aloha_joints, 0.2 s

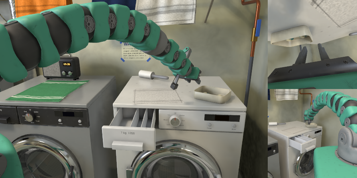R joints -11 25 -3 10 11 3 -10, 924 240 938, 78 24 -58, -29 96 0, 38. Torso joints 351. Camera 140 -446 1221, 52 80 -30, 84 -55 -3
[-0.189, 0.437, -0.046, 0.180, 0.184, 0.051, -0.174, 0.35, 0.351]

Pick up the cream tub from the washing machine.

[-0.199, 0.444, -0.039, 0.173, 0.176, 0.054, -0.172, 0.35, 0.351]
